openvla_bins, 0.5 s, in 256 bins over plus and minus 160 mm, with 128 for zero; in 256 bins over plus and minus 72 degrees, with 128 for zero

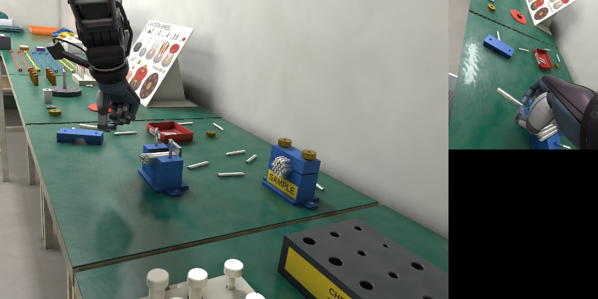R -216 -30 722, -17 98 12, 19 -9 98, 0, tips 14 30 90, 16 44 92, 6 38 53, -8 35 48, -18 35 43. Base. Camera 312, 11 -94 -32

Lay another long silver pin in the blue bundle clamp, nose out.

136 115 118 119 198 154 0 128 128 128 128 128 128 128 128 128 127 129 127 128 128 128 128 128 128
